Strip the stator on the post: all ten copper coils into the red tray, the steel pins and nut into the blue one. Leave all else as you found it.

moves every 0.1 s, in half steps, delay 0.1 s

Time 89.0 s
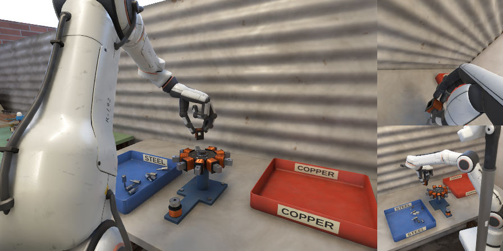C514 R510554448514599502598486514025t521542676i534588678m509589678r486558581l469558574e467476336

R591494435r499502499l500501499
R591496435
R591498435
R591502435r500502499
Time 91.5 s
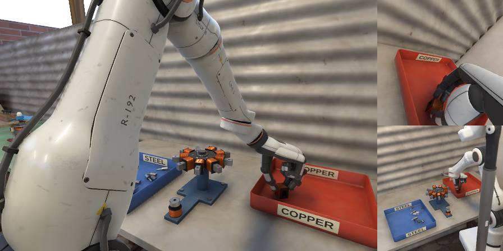C514 R574594406514599502598486514028t521540676i534590678m509590678r486561579l469560572e490473324

Rt500498500i500502500
Rt500499500i500504500m500503500r500498503l501498503
Rr500499505l500498505
Rr500496506l501497508
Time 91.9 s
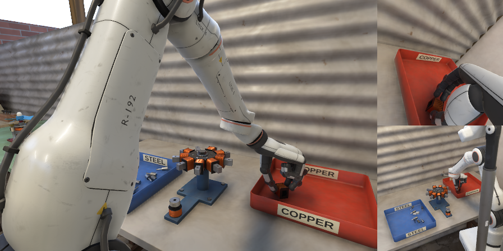C514 R574594406514599502598486514034t521538676i534594678m509594678r486560581l469558574e490473324

R500494498r500498508
R500476498r500500505l500500504
R496454499r500501505l501500502
R485428504500494500500r500500503l501500502
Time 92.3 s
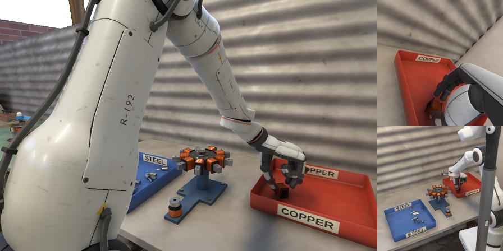C514 R574591406514599502598486514035t521538676i534595678m509595678r486558590l469556581e489473323

R470412510500488500500r500500503l501500502
R451410515500482500500r500499502l500500502
R434418522498476502500l500499502
R423430527498472502500
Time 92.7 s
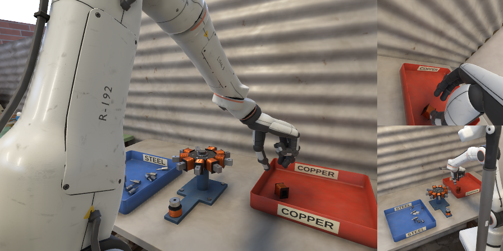C514 R566573409514599504596485524035t521538676i534595678m509595678r486557593l469556584e482468314

R417440530500468502500
R410450531500464502500
R406460532500464502500
R404476534502464502500
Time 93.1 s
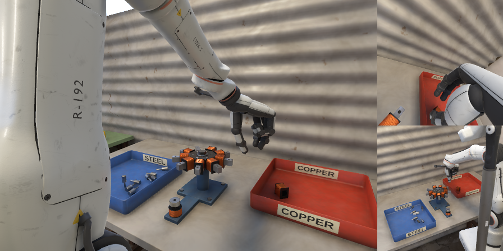C514 R545560417513599507586485550035t521538676i534595678m509595678r486557594l469555585e473464302

R401486535502466502500
R399496537500468502500
R397498539500470502500
R401504535499478504500
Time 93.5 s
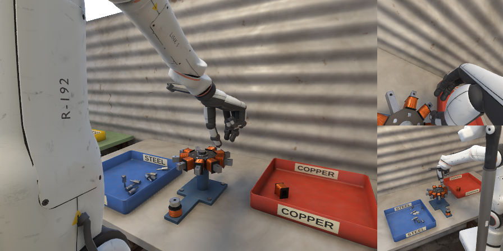C514 R526558424512599509573485567035t521538676i534595678m509595678r486557594l469555585e471463299

R408506532501484504500
R432516524502490502500
R457526514
R483532505
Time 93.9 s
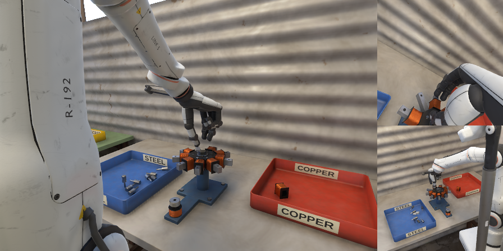C514 R509560430511599510566485574035t521538676i534595678m509595678r486557594l469555585e469463300

R493528503
R491516509
R481504515
R474504522
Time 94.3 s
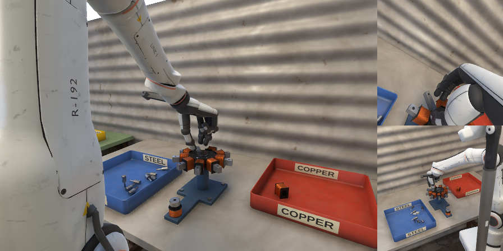C514 R505565433509599510566486574034t520539676i534595678m509595678r486557594l469555585e469464304

R472500524
R478490511
R483480493
R479482481
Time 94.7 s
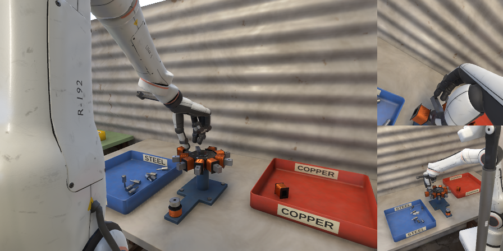C514 R500564436510599510566486574035t521538676i534595678m509595678r486557594l469555585e469464306

R469492479
R465506491
R471516504
R483524507
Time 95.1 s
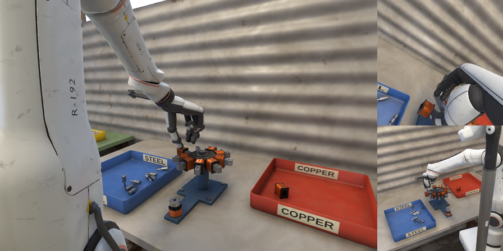C514 R493564434510599511566485574035t521538676i534595678m509595678r486557594l469555585e467464304

R493522503
R498518498
R500512498
R500506498
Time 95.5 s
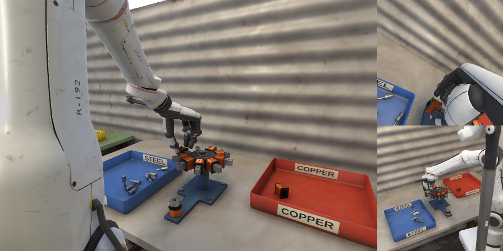C514 R492568434510599510566486574035t521538676i534595678m509595678r486557594l469555585e467464306

hold
hold
hold
R500496500t500504500i500494500m500495500
R498496502
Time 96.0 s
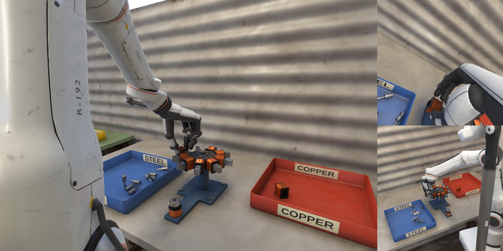C514 R492569434510599510566486574035t521538676i534595678m509595678r486557594l469555585e467464306

R498496502t500504500i500493500m500495500
Rt500499500i500493500m500495500
Ri500499499m500494500
Rt501505499i499497499m500499499l501500499
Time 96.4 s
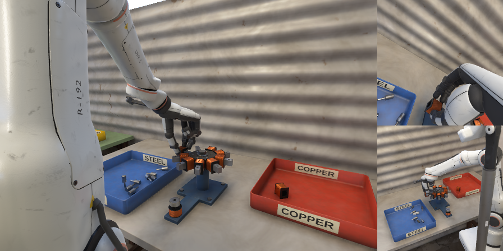C514 R492568435510599510566486574028t521538677i534587679m509588679r486557594l469555585e467465307

Rt501512497i499496498m499499498r500501497l501501497
R498500498t501516496i499493498m499497497r500500496l501501496
R489498506t501514497m500495498r500500496l501501496
R479498517r500500496l501501496
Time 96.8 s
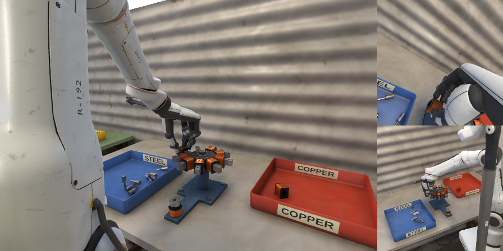C514 R491569435510599510566486574025t521541676i534588678m509589677r486557590l470556581e467465307

R474496522r500500496l501501497
R474490522r500501496l500501497
R481466515r500501496l500501497
R491442509
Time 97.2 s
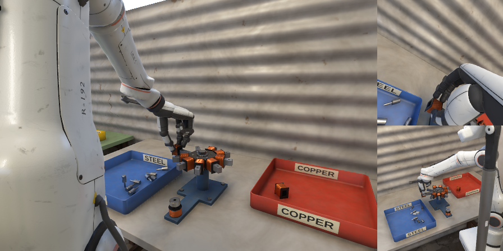C514 R486567440510599510566486574025t521541676i534588678m509589678r486558585l470558577e466466311

R504432501r499501496l500501497
R521442493
R555462486500502502500
R586480479500504500500t502513497r500502498l500501498
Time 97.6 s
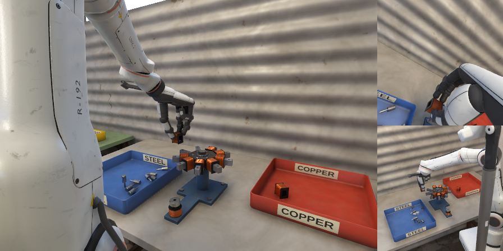C514 R488555440510599510566486574025t521541676i534588678m509589678r486559581l469559574e467465307

R603492475500506500500
R605496476500508500500
R605498476500508500500
R607498474500510498500
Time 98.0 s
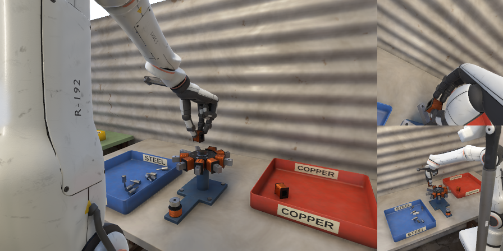C514 R510553436509599510569487571025t521541676i534588678m509589678r486560580l469560572e469464305

R609498472500510498500
R605500476502510498500
R603502475502512498500
R605508474500512498500
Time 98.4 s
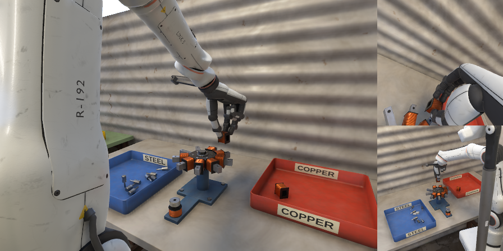C514 R533554431510599509574487566025t521541676i534588678m509589678r486560580l469560572e473464305

R603520475500512498500
R599532477500512498500
R594542478501510496500
R594546478501510496500
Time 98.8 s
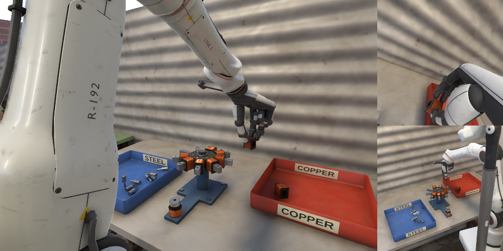C514 R555559427510599508580487559025t521541676i534588678m509589678r486560580l469560572e478466310

R592550478500510498500
R588554479500508498500
R582566480500506498500
R567574484501506496500
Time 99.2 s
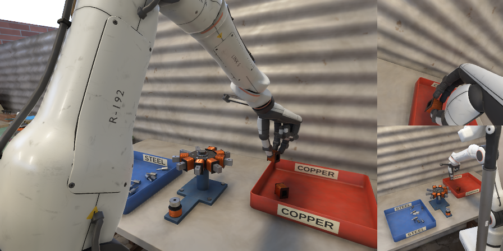C514 R578573422511599507583487554025t521542676i534588678m509589678r486560580l469560572e490471319

R544584489
R523588493
R507572497502502498500
R500548500
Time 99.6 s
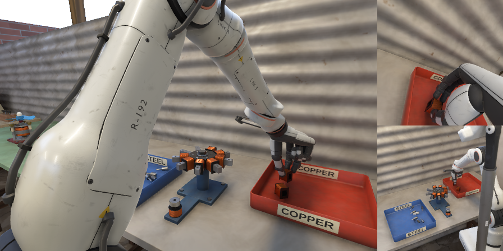C514 R584591421511599507584487552025t521542676i534588678m509589678r486560580l469560572e497476325

R498522500
hold
R496500499
hold
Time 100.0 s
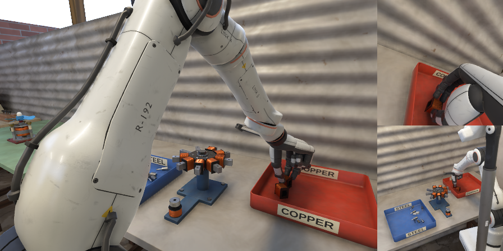C514 R584594421512599508584486552025t521542676i534588678m509589678r486560580l469560572e498477326

Rt502510498i499494499m499496499
Rt501503499i500498499m500498499
Rt500499500i500501500m500501500
Rt500499500
Rt500498500i500502500m500502500
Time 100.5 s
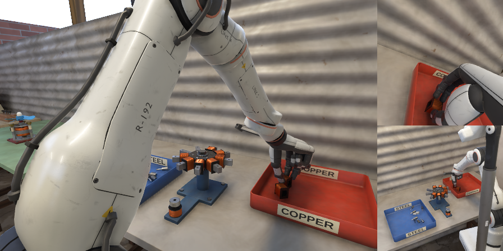C514 R584594421512599508584486552028t521540676i534589678m509590678r486560580l469560572e498477327

Rt500498500i500502500m500502500
Rt500497500i500503500m500503500
Rt501499500i500505500m500503500r500498503l500499502
Rt501500500r500497509l501497508
Ri499502500r500498508l500498505
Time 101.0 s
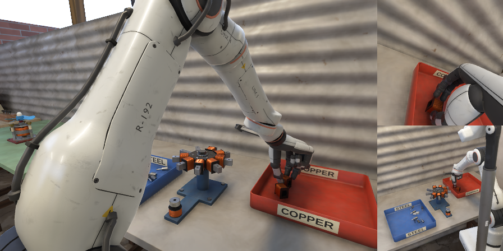C514 R584594421512599507584486552034t521537677i534593678m509594678r486560580l469559572e498477327

R500496498l501497505
R500480498r500500503l501498504
R496458497500498500500r500500503l501498504
R486434498498490500500r500500503l501500503
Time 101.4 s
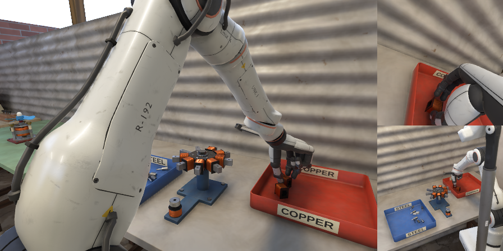C514 R584591421512599508584486552035t521538676i533595678m509594678r486557590l470555581e496476325

R474422500496482501500r500500503
R453420503496476501500r500500503l500501502
R435428504496472501500
R422440504496470501500
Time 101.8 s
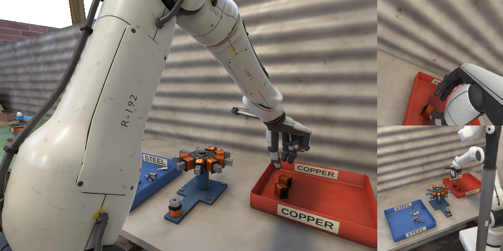C514 R579577421512599507578487562035t521538676i533595678m509594678r486557593l470555584e491472319

R416448505495468503500
R412454507495468505500
R408456508495468505500
R408464506495470505500
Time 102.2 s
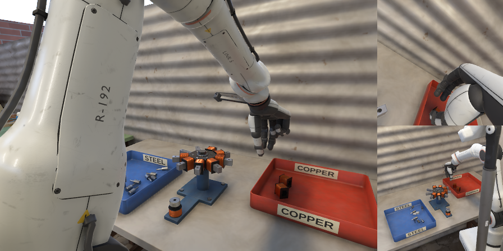C514 R561565423510599506561489578035t521538676i533595678m509594678r486557594l470556584e483467311

R404468506495468505500
R402476505495468505500
R400486507497468506500
R402494507497470508500
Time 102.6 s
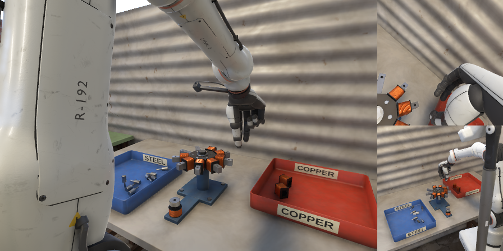C514 R541559424508600504542493591035t521538676i533595678m509594678r486557594l470556584e477465304

R402500507495470507500
R402500507495470507500
R402500507495470507500
R406504506497472506500
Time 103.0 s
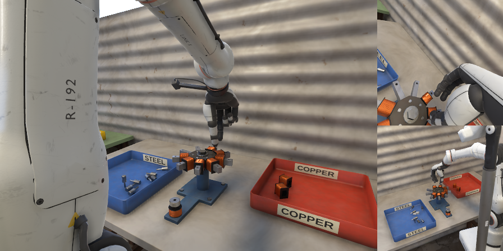C514 R519558426504600502521497598035t521538676i533595678m509594678r486557594l470556584e473464301

R412510505497476506500
R439520501497484506500
R470528499
R490534498
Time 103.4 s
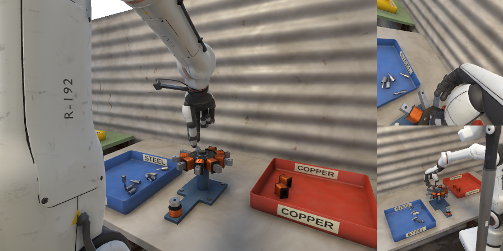C514 R502560427502600500503500600035t521538676i533595678m509594678r486557594l470556584e472464301

R496530497
R488518498
R474506498
R464504498t501501500
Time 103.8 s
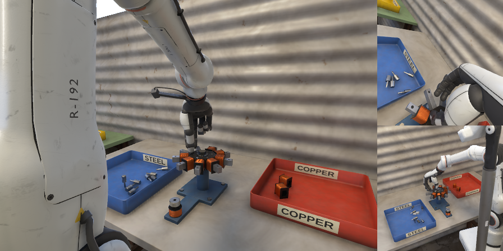C514 R499565428501600500503500600035t520538676i533595678m509594678r486557594l470556584e472464302

R460502498
R473492492
R488482484
R494480473
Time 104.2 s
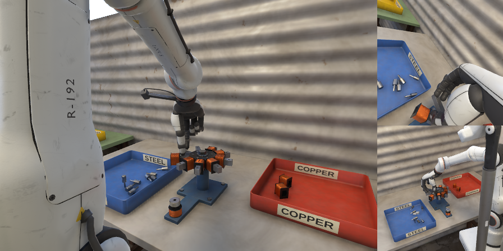C514 R492566427501600500503500600035t521539676i533595678m509594678r486557594l470556584e471464301

R489490464
R479500466
R473508478
R479516489
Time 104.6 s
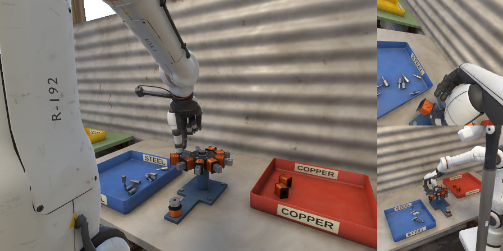C514 R490564421500600501503499600035t521539676i533595678m509594678r486557594l470556584e469463294

R491520495
R498518498
R500514498
R500508498
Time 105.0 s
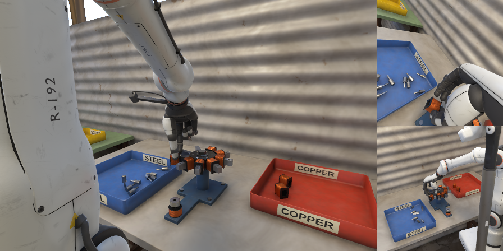C514 R487567420500600500503500600035t521539676i533595678m509594678r486557594l470556584e468463293

hold
hold
R498498498t500501500i500497500m500497500
R496498499t500504500i500494500m500495500
Ri500494500m500495500
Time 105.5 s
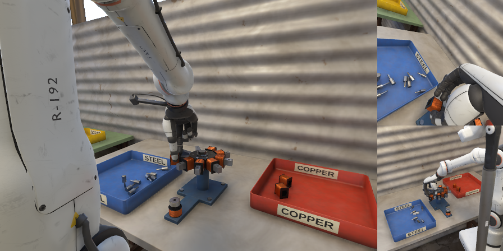C514 R486569420500600500503500600034t521539676i533594678m509594678r486557594l470556584e469463294

Rt500504501i500494500m500494500
Rt500501500i500498500m500499500
Rt501506498i500497498m499498498r500500498l501500499
Rt501511497i499495498m499496498r500500496l501500496
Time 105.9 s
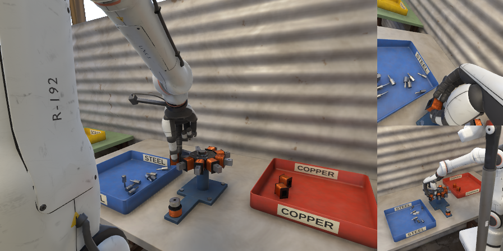C514 R486569420500600500503500600027t521541677i534589679m509589679r486557594l470556584e469463294

R498498498t501513497i499494498m500494498r500500496
R486496498t501512497r500500496l501501496
R472496498t501512497i499493498m500494498r500500496l501501496
R466496499r500500496
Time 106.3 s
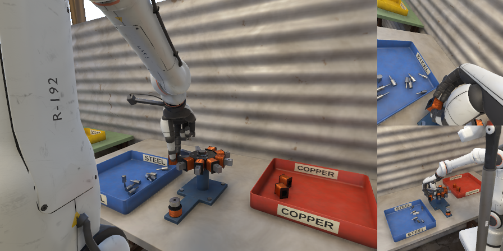C514 R484569420500600500503500600025t522542676i533589678m509589678r486557589l470556579e468463294

R466492499r499501496l500501497
R474468498r499501496l500501497
R484442498
R503432496r500501496l500501497
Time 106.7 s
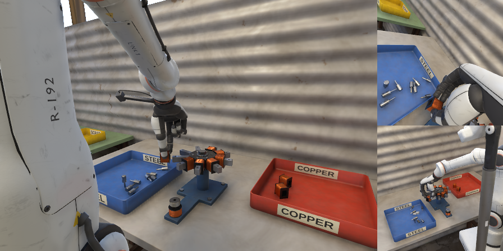C514 R477564420501600500503500600025t522542676i533589678m509589678r486558583l470558575e468463291

R519442493
R553460484
R581478472r499502499l500501499
R598490467
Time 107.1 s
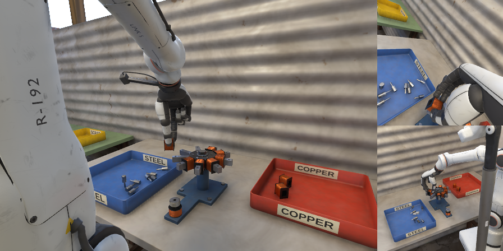C514 R485554418500600500503500600025t522542676i533589678m509589678r486559580l469559573e467463287

R602496467
R606500468r500502499
R604500467
R604500467
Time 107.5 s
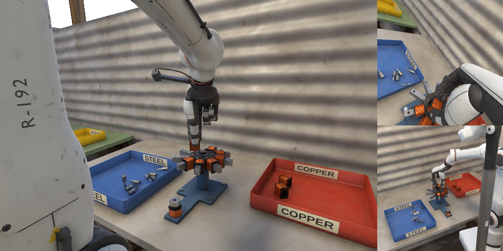C514 R507553411500600501503499600025t522542676i533589678m509589678r486561579l469560572e467463287

R604500467
R602500467
R604500465
R602506467
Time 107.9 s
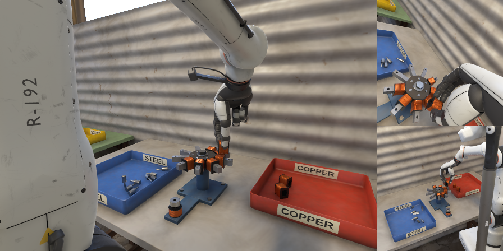C514 R532553404500600501503499600025t522542676i533589678m509589678r486561579l469560572e472463294

R600516469
R598528468
R596536470
R592542470
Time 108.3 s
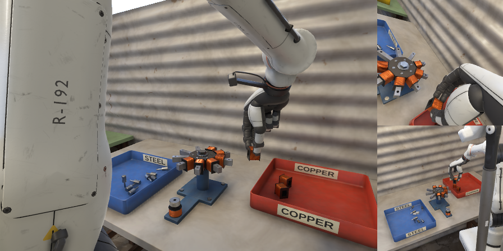C514 R551558398500600500503500600025t522542676i533589678m509589678r486561579l469560572e479464299

R590546469
R592548470
R587550473
R579562476
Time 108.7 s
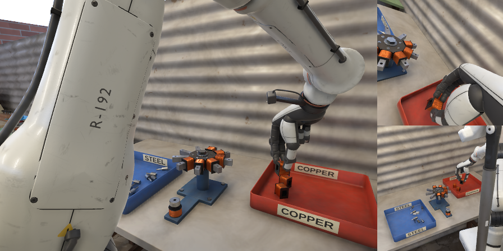C514 R574570392499600500503500600025t522542676i533589678m509589678r486561579l469560572e496469306

R564572479
R543584484
R522586491
R505570497
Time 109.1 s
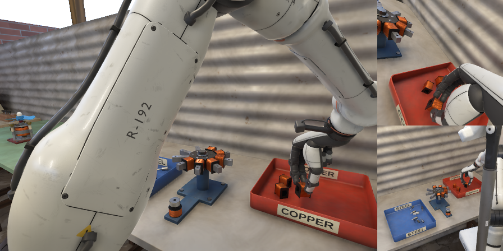C514 R584585389499600500503500600025t522542676i533589678m509589678r486561579l469560572e506474310

R498546500
R496520499
hold
hold
